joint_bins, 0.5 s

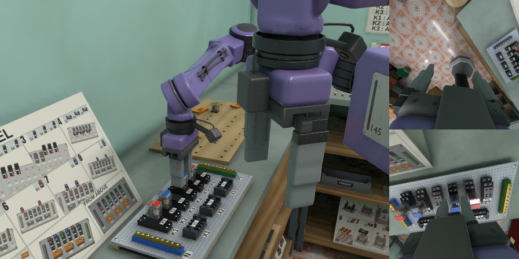R joints 105 45 70 96 -52 -95 117, 533 -204 72, 0 0 -100, -65 -76 0, 31. L joints 155 16 19 74 11 -105 46, 541 249 331, 0 0 -100, 0 -100 0, 94. Torso joints 723. Camera 743 604 549, -26 -88 -39, -96 29 1

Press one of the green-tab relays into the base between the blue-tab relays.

151 157 129 137 150 99 121 84 128 128 128 128 128 128 128 255 128
